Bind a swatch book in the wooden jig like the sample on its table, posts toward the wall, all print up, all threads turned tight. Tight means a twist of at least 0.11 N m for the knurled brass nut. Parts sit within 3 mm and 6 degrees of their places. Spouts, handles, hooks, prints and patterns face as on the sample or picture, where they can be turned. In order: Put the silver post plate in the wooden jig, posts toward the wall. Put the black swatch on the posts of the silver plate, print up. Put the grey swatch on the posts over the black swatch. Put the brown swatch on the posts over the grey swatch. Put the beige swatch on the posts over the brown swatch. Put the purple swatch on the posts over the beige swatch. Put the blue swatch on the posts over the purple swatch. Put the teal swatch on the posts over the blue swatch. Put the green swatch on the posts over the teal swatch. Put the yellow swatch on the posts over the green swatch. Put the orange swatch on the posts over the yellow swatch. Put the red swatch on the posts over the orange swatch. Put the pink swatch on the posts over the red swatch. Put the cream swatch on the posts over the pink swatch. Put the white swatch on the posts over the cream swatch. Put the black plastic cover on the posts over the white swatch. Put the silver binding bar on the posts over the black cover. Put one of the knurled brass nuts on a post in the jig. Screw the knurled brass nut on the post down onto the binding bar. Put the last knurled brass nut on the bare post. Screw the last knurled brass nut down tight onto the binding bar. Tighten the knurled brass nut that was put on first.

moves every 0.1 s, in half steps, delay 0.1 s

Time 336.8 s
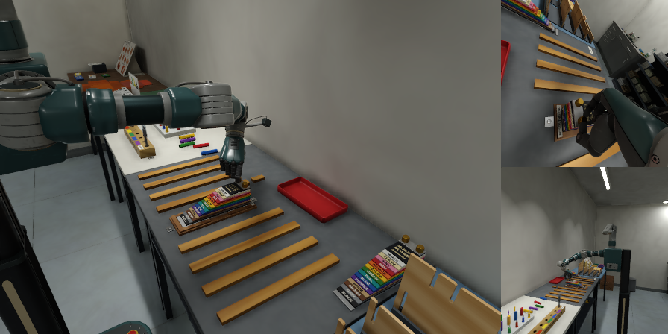C529 R490629464499600498494498400004t518533606i518559608m506544566r490540559l479540553e477553416

R497500499500518500500
R497500502499538498500m500501498r499501499l500501499
R497500502499552498500
R497500502499558498500
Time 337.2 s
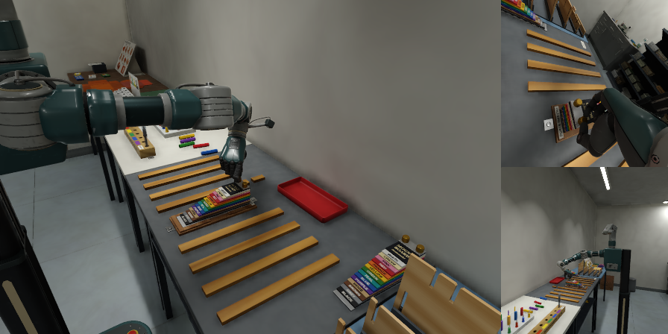C529 R490629464499600498477498403004t515533607i518559608m506544564r490541557l478541551e477554416

R496502501500562500500r500501499
R497502502502566499500
R497502502502570499500e505510489
R498502501499570498500
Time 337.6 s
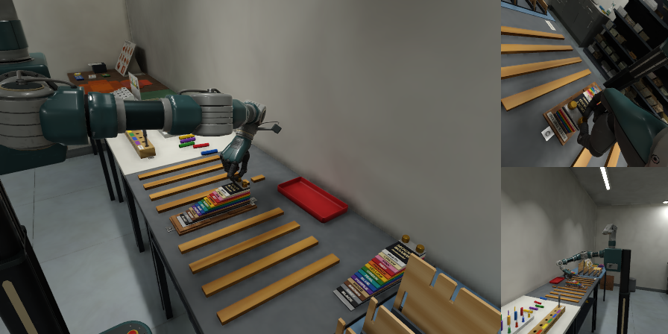C529 R490629464499600498438498421004t515533607i518559608m506545563r490542556l478542551e477557415

R498502501499564498500
R498500501500554500500
R498500501500534500500
Rt506516490r500501499
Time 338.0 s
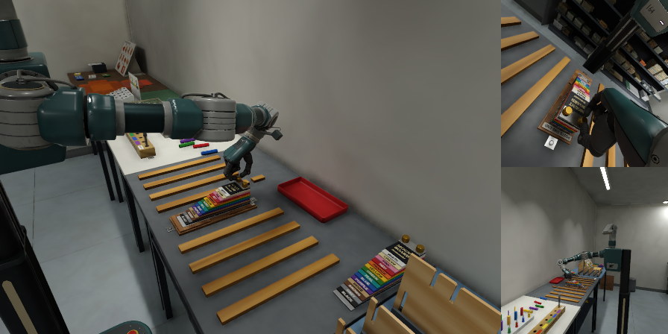C529 R490629464499600498412498453004t515533607i518559609m506545563r490542556l478542551e479558411

hold
hold
Rt504513493i503486492
Rt501505497i501494497
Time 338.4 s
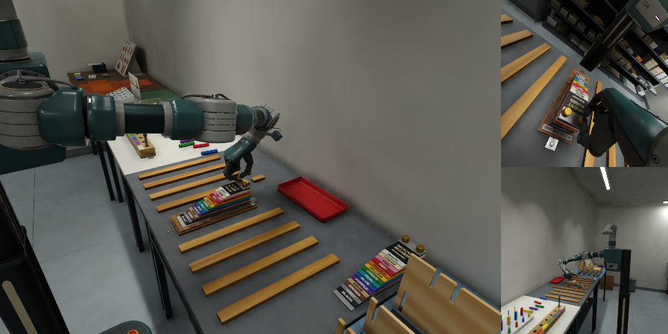C529 R490629464499600498411498455004t516533607i518559608m506545563r490543556l478542551e479559410

Rt499500500i500501500
Rt500498500
Rt500497500i500502500
Rt500496500i500503500
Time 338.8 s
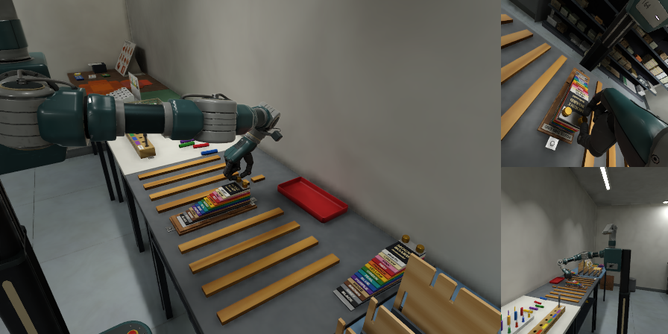C529 R490629464499600498411498455005t515532606i518560609m506545563r490543556l478542551e479559410

Rt500496500i499506500m500500501r500499501l500500501
Rt501498500m500499505r500498504l500500503
Ri500503499m500500506r500499504l500499503
Rt502500500i500500499m500500506r500499507l501498505
